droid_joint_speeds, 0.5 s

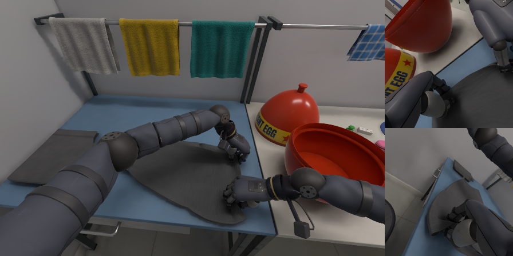R joints 53 70 -80 130 84 -33 -27, 357 -134 795, 5 19 -98, 24 95 19, 2, tips 15 42 122, 21 60 125, 4 59 124, -13 56 122, -28 57 110. L joints 75 -5 -85 56 93 -63 -40, 529 -162 796, 1 12 -99, 10 99 12, 0, tips 15 -45 121, 20 -59 125, 4 -55 124, -12 -53 122, -28 -55 109. Torso joints 609. Base. Head 0 42. Camera 132 0 1328, 74 0 -67, 0 -100 0

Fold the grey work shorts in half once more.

[0.19, -0.09, 0.07, 0.10, -0.11, -0.37, 0.33, 1.00, 0.001, 0.003, -0.001, 0.001, -0.003, -0.001, 0.000, -0.002, 0.001, 0.001, -0.004, -0.001, 0.000, -0.002, 0.000, -0.01, 0.18, 0.13, 0.24, 0.05, 0.04, 0.00, 1.00, 0.000, 0.000, 0.000, 0.000, 0.003, -0.001, 0.000, 0.000, 0.000, 0.000, 0.000, 0.000, 0.002, 0.002, 0.000, 0.001, 0.000, 0.000, 0.000, 0.00, 0.00]
